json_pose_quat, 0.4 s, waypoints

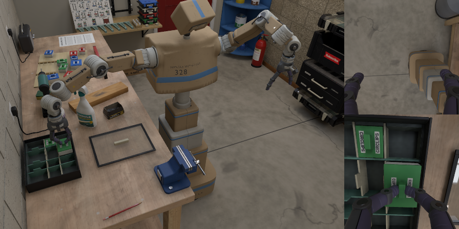R 266 -769 966, 1 0 -100, -2 100 0, 5, tips 0 -11 145, 0 11 146. L 440 356 1148, 0 0 -100, 0 -100 0, 126, tips 0 75 146, 0 -74 147. Base. Camera 1387 -677 1965, -71 31 -63, 38 92 2
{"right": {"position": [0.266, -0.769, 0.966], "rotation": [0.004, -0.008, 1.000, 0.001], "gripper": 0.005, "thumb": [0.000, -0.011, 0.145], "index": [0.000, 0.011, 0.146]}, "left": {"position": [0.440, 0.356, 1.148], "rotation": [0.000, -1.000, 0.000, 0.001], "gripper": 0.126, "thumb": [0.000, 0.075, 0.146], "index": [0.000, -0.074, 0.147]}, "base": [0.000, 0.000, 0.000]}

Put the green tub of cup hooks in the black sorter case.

{"right": {"position": [0.266, -0.769, 0.936], "gripper": 0.000, "thumb": [0.000, 0.012, 0.133], "index": [0.000, -0.021, 0.127]}}
